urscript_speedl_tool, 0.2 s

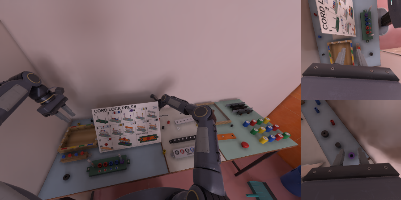R -17 677 666, -63 74 23, 34 0 94, 38. L -419 430 374, 34 94 -1, -3 0 -100, 31. Base. Camera 735, 0 64 77, 100 0 0

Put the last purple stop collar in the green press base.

speedl(in_tool([-0.049, -0.001, 0.046, 0.00, 0.00, 0.00]), a=5) # right
rq_move(166) # right
speedl(in_tool([0.000, 0.000, 0.000, 0.00, 0.00, 0.00]), a=5) # left
rq_move(182) # left
set_base([0.000, 0.000, 0.00])
